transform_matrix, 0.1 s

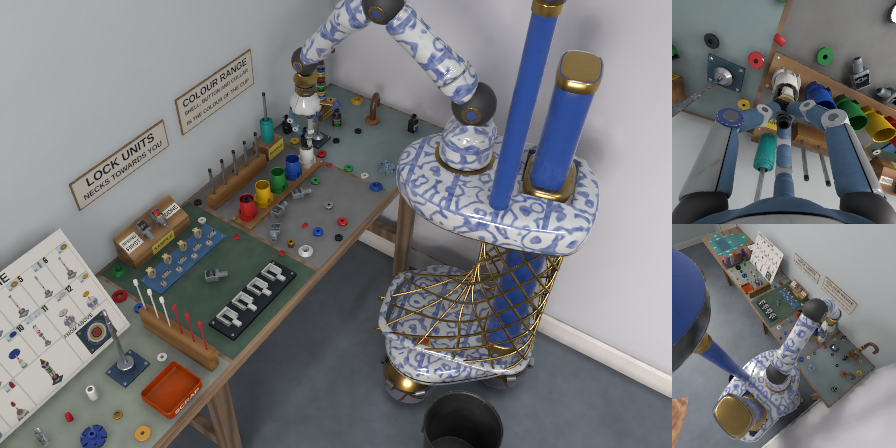R 540 -44 135, 4 -3 -100, 36 93 -2, 11, tips 0 -13 145, 11 6 146, -12 7 145. Base. Camera -87 1408 1376, 24 -65 -72, -94 -34 0
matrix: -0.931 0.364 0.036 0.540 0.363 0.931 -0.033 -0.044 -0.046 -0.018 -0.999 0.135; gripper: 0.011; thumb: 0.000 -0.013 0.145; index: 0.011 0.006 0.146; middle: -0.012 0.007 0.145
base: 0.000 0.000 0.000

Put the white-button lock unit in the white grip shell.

matrix: -0.931 0.364 0.036 0.539 0.363 0.931 -0.033 -0.043 -0.046 -0.018 -0.999 0.133; gripper: 0.000; thumb: 0.000 -0.006 0.142; index: 0.004 0.001 0.142; middle: -0.003 0.001 0.141
